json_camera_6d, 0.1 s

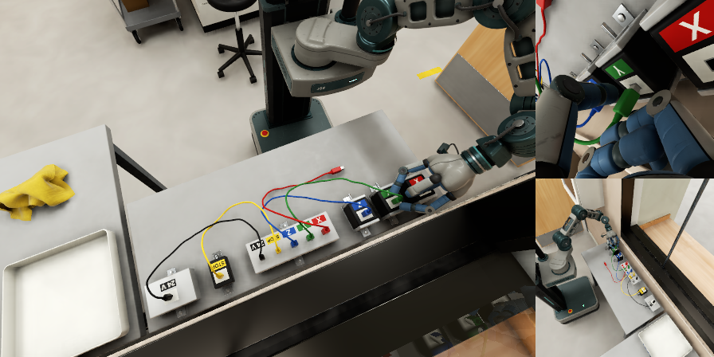R 346 51 640, -62 52 59, 37 85 -37, 22, tips 0 -22 157, -17 0 122, 0 19 157, 23 0 93. Base. Camera 717, -4 -38 -92
{"arm": {"position": [0.346, 0.051, 0.640], "rotation": [0.694, 0.007, 0.720, 0.373, 0.852, -0.368], "gripper": 0.022, "thumb": [0.000, -0.022, 0.157], "index": [-0.017, 0.000, 0.122], "middle": [0.000, 0.019, 0.157], "ring": [0.023, 0.000, 0.093]}, "base": [0.000, 0.000, 0.000]}

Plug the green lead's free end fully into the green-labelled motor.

{"arm": {"position": [0.345, 0.050, 0.633], "rotation": [0.694, 0.008, 0.720, 0.373, 0.852, -0.369], "gripper": 0.024, "thumb": [0.000, -0.022, 0.157], "index": [-0.024, 0.000, 0.107], "middle": [0.000, 0.021, 0.158], "ring": [0.023, 0.000, 0.098]}, "base": [0.000, 0.000, 0.000]}
